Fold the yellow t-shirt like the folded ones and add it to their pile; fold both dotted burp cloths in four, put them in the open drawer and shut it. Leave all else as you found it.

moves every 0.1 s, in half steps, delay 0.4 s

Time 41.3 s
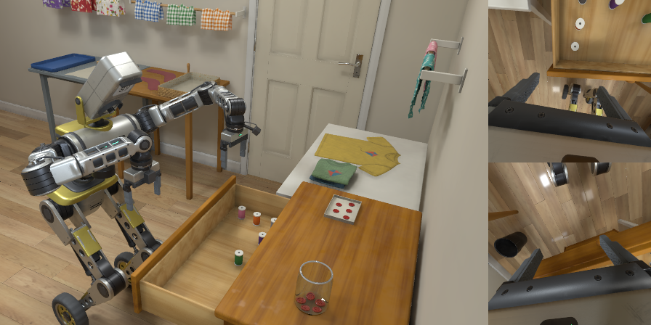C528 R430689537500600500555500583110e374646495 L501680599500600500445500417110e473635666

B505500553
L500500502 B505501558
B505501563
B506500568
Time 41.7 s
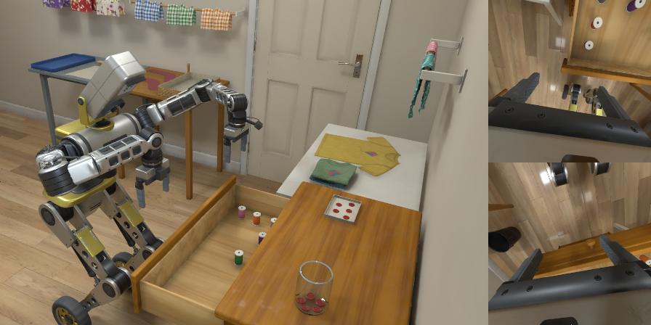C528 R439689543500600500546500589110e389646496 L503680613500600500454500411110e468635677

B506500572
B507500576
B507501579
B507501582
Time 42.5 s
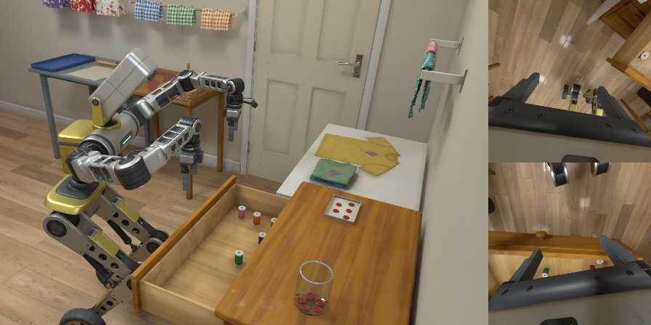C528 R466689577500600500508500600110e440646514 L497680666500600500493500400110e438635712

R498500502 B508501586
B508501586
R500500500 B507500585
B507500583
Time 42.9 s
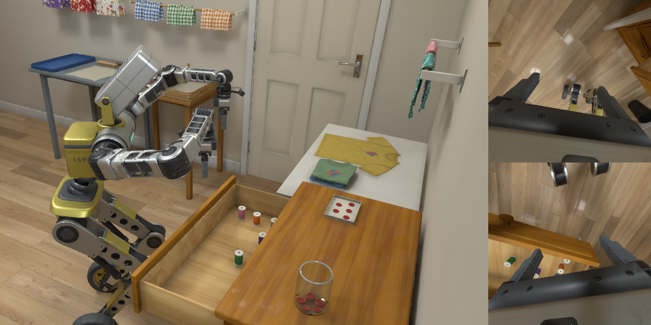C528 R475689602500600500482500598110e466646535 L483680696500600500518500402110e414635725

B507500580
B507501577
B507501573
B506501569
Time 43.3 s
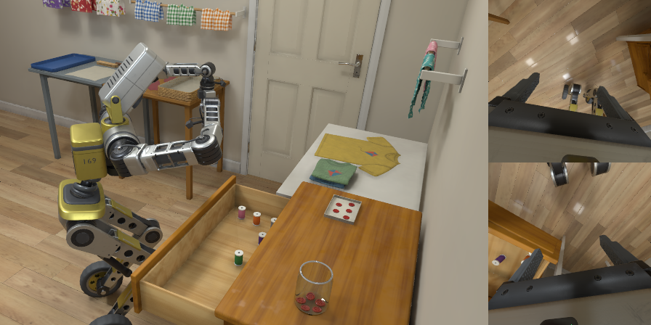C528 R478689629500600500458500591110e485646561 L461680721500600500542500409110e387636732

B506500565
B505500560
B505500555
L502500500 B504500549
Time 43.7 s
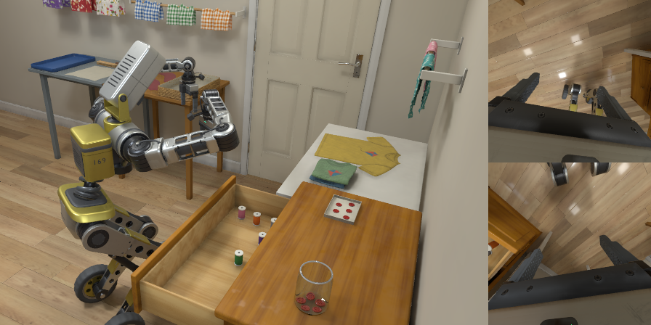C528 R474689652500600500439500579110e496645587 L438680739500600500561500421110e364635733

R500500498 B504500543
R502500498 B503500536
B503500530
B502500523
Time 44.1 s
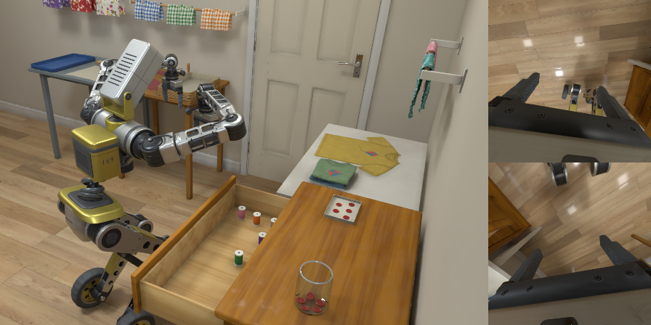C528 R468689669500600500426500567110e501645608 L417680748500600500574500433110e346635730

B501500517
L502500500 B501500509
B502500503
R502500500 B509500500
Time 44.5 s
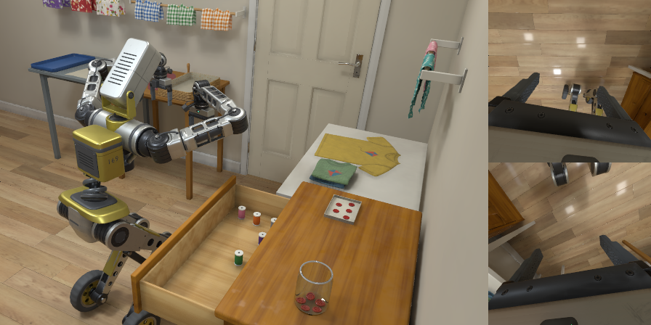C528 R463689678500600500420500559110e502646620 L404680752500600500581500441110e337635727

B520500500
B532500501
B543500501
B552500501
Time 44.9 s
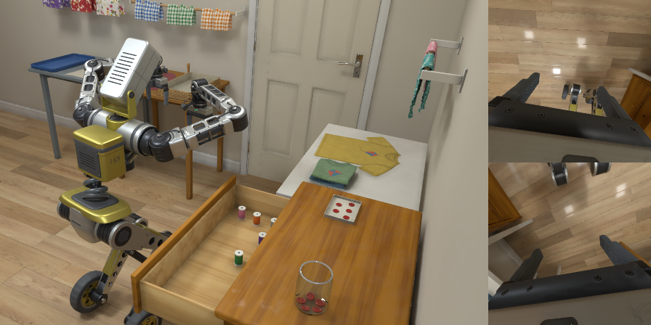C528 R462689681500600500418500558110e503646623 L402680753500600500582500443110e336635728

B559500501
B564500501
B567500501
B567500501
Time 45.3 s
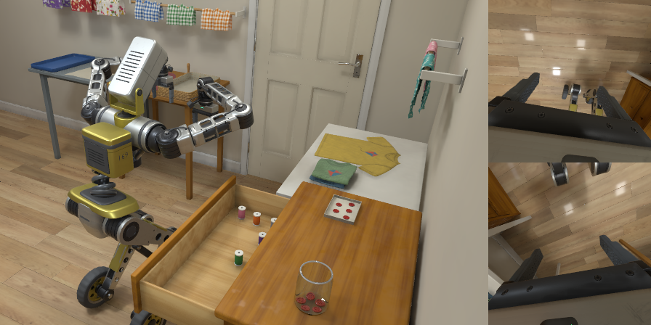C528 R470688693500600500418500557110e513646637 L410680765500600500582500443110e345635741

B565500501
B561500501
B555501501
B546501500
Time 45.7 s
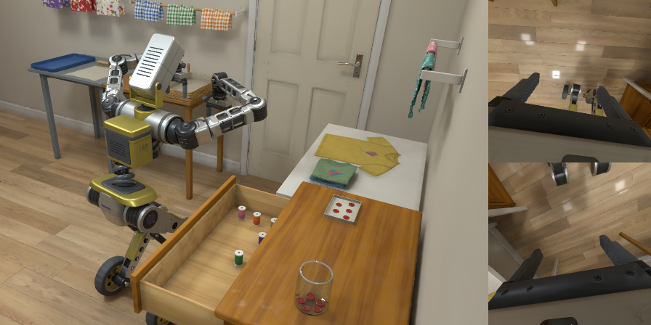C528 R486689716500600500418500557110e529646660 L425680788500600500582500443110e361635764

B536500500
L500498498 B525499500
B514500501
hold
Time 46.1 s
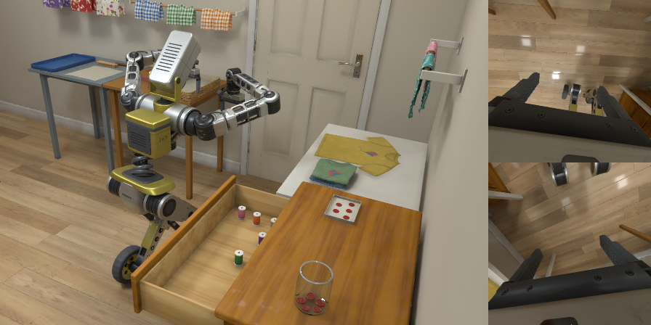C528 R500689737500600500418500557110e542646680 L439680809500600500582500443110e374635784

hold
hold
hold
hold
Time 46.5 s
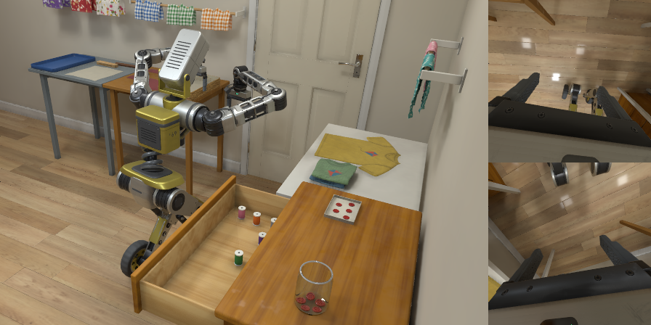C528 R506689745500600500418500557110e546646686 L444680817500600500582500443110e378635790

hold
B502500500
B509500500
B520500500
B532500500
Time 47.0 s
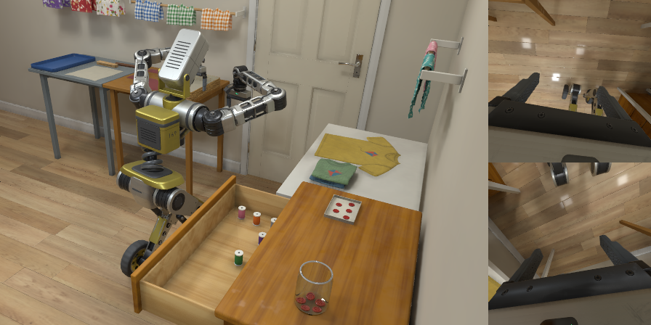C528 R505689744500600500418500557110e546646686 L444680816500600500582500443110e378635789

B542500500
B550500501
B557500501
B562500501
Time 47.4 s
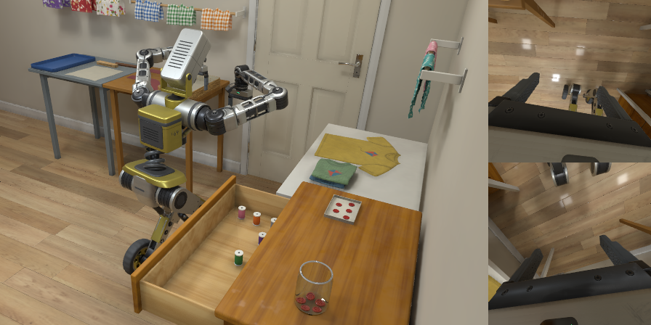C528 R511688752500600500418500557110e550646692 L449680824500600500582500443110e382635795

B566500500
B568500500
B569500500
B567500501
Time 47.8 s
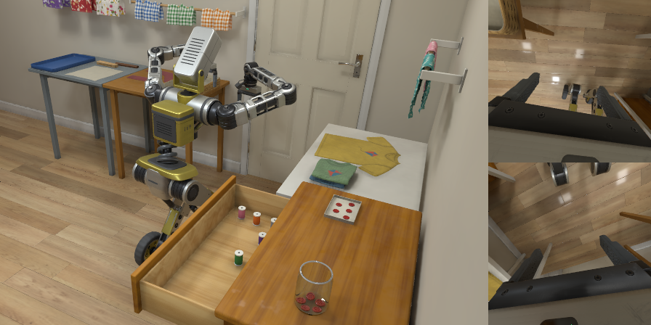C528 R523688770500600500418500557110e564646712 L461680842500600500583500444110e395635815

B564500501
B559500501
B553500500
B544500500
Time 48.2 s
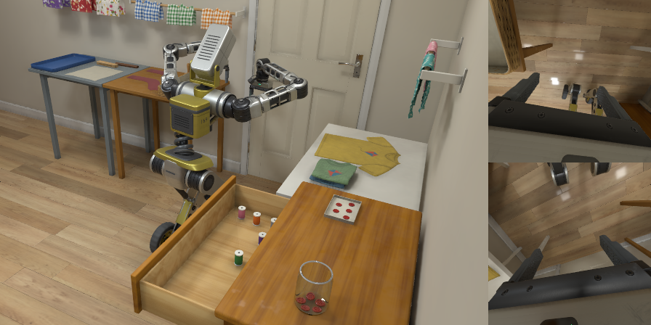C528 R539689794500600500418500557110e580646736 L478680866500600500583500444110e412635839

B535500500
B525500500
B515500500
B505500499
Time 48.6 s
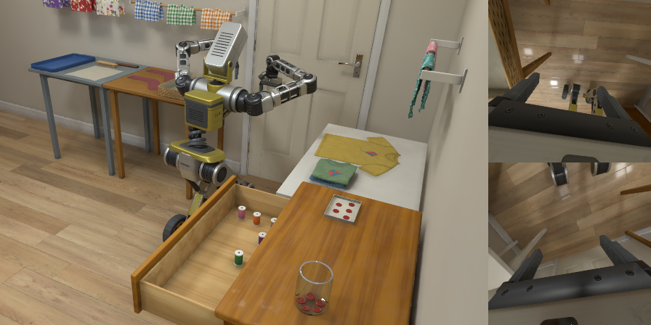C528 R552689813500600500417500556110e593646755 L491680885500600500583500444110e424635857

B501500495
B503500488
B506500479
B509500471
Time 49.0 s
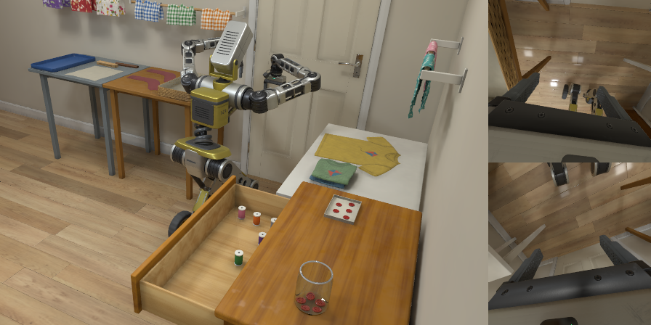C528 R556689819500600500417500556110e597646761 L495680891500600500583500444110e429635864

L502500500 B511500464
R502500500 B513500458
B514499451
B515499445
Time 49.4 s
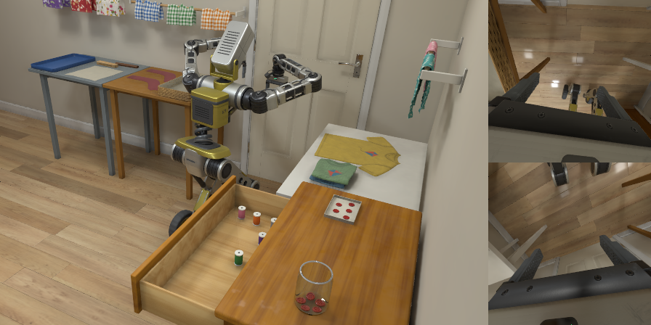C528 R561689816500600500421500561110e598646756 L503680891500600500579500439110e436635868

R500500498 L502500498 B517499439
L502500500 B519499434
B521499429
B521498425
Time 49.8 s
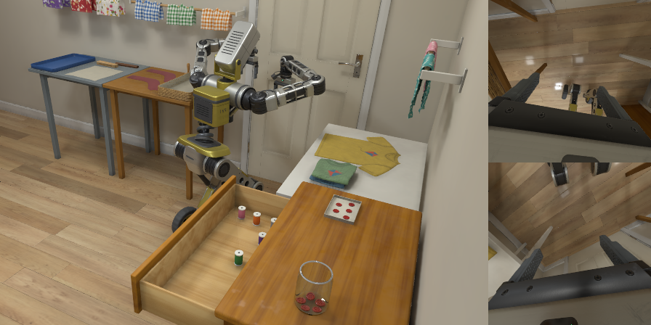C528 R572689808500600500430500572110e601646743 L526680891500600500570500429110e456635877

B522498422
B523498419
B524499416
B524498415
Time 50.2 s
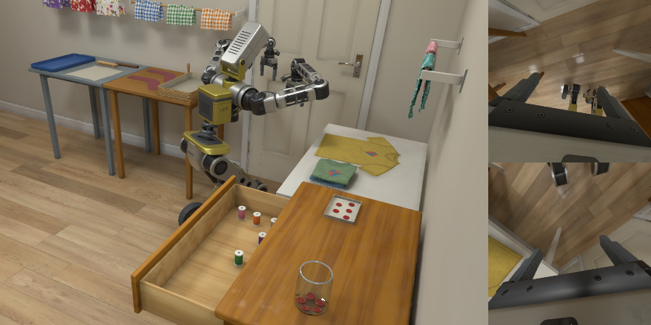C528 R587689794500600500446500584110e601646724 L559680885500600500554500416110e487635885

R500500498 B524498415
B524498415
L500500498 B524498415
R500500500 B524498416
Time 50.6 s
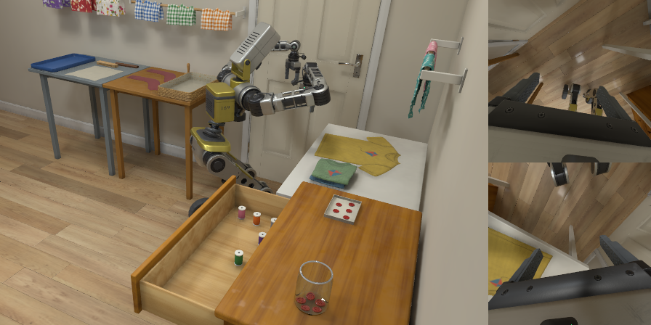C528 R601688771500600500472500596110e597646703 L599680866500600500529500404110e526635887

B523498418
B522499421
R500500500 B521499425
B520499429
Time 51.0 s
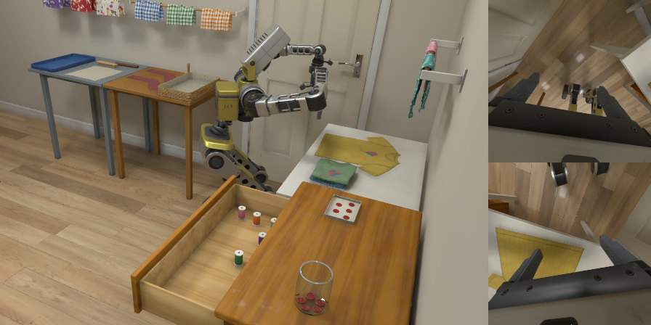C528 R607689750500600500493500600110e587646682 L626680843500600500507500400110e564635878

B519498434
B518499439
L500500502 B516499444
R500500502 B514500450
